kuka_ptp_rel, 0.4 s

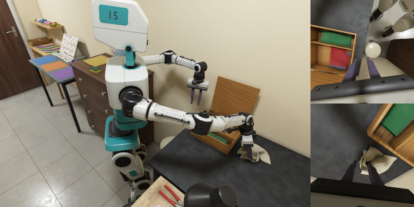R joints 81 27 -100 46 77 -60 -126, 697 -325 61, 33 -16 -93, 46 89 2, 43. L joints 89 17 -84 85 89 -96 -55, 484 44 193, 0 0 -100, -84 54 0, 34. Torso joints 381. Base. Camera 43 -888 883, 14 81 -58, 98 -17 0

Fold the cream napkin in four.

R: PTP_REL {A1 -3.45, A2 -3.86, A3 1.23, A4 -8.56, A5 0.77, A6 2.91, A7 -4.32}
